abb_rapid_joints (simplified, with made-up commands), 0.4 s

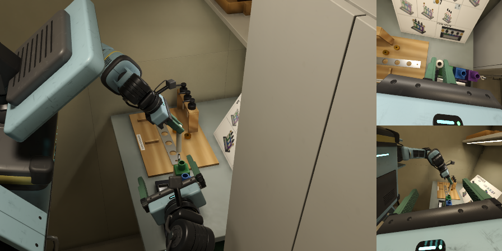R joints 50 36 -17 121 -62 66 -55, 370 -92 410, -8 99 -7, 94 10 34, 110. L joints 100 67 -89 135 -130 77 74, 459 279 247, 64 3 -77, 3 -100 -1, 16. Torso joints 495. Base. Camera 282 -795 1081, 15 78 -60, 98 -17 2
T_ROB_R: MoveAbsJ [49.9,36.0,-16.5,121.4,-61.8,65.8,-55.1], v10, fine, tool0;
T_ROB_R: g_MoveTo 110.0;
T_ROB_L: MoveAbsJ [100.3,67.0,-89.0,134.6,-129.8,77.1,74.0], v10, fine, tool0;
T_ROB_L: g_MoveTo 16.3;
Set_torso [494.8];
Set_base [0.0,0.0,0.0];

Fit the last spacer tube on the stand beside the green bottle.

T_ROB_L: MoveAbsJ [100.0,65.4,-88.7,134.6,-130.0,77.8,74.8], v30, fine, tool0;
T_ROB_L: g_MoveTo 0.5;
Set_base [-0.1,0.2,0.0];
